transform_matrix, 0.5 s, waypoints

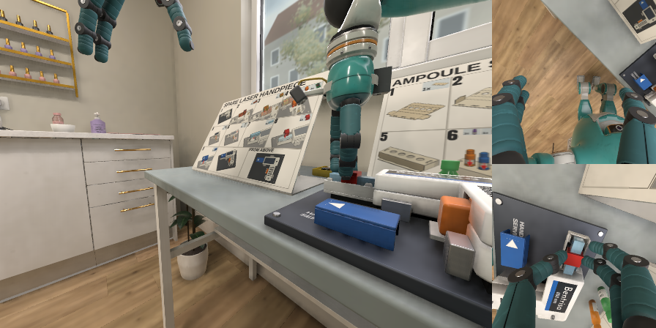R 443 -102 62, 2 -3 -100, 95 -31 3, 24, tips 0 -18 145, 12 29 147, -12 18 147. L 407 205 241, 0 0 -100, 0 -100 0, 126, tips 0 75 145, 12 -74 147, -12 -74 147. Base. Camera 175 13 96, 98 14 -12, 14 -99 0
right matrix: 0.314 0.949 0.021 0.443 0.949 -0.313 -0.031 -0.102 -0.023 0.030 -0.999 0.062; gripper: 0.024; thumb: 0.000 -0.018 0.145; index: 0.012 0.029 0.147; middle: -0.012 0.018 0.147
left matrix: 1.000 0.000 -0.001 0.407 0.000 -1.000 0.000 0.205 -0.001 0.000 -1.000 0.241; gripper: 0.126; thumb: 0.000 0.075 0.145; index: 0.012 -0.074 0.147; middle: -0.012 -0.074 0.147
base: 0.000 0.000 0.000

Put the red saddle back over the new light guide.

right matrix: 0.314 0.949 0.022 0.443 0.949 -0.314 -0.031 -0.102 -0.023 0.030 -0.999 0.062; gripper: 0.034; thumb: 0.000 -0.026 0.144; middle: -0.012 0.024 0.146
left matrix: 1.000 0.001 0.000 0.406 0.001 -1.000 -0.001 0.204 0.000 0.001 -1.000 0.241
